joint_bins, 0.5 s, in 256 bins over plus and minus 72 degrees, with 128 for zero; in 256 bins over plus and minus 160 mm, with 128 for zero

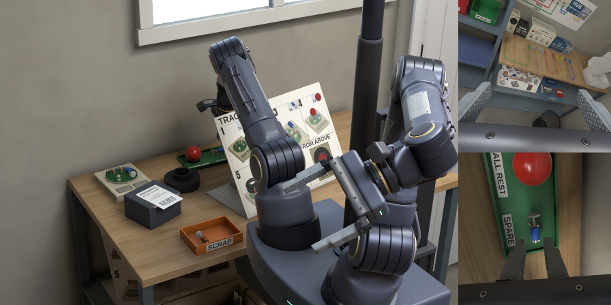R joints 96 39 -19 69 33 43 -124, -90 -773 72, 0 -25 -97, -2 -97 25, 23. L joints 60 -33 9 104 54 75 127, 346 332 520, 84 -29 -45, -10 -91 40, 110. Torso joints 588. Base. Camera 943 1181 1172, -42 -78 -46, -88 48 0

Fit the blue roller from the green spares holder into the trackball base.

129 136 130 123 129 125 128 53 128 128 128 128 128 128 128 255 128 128 128 128
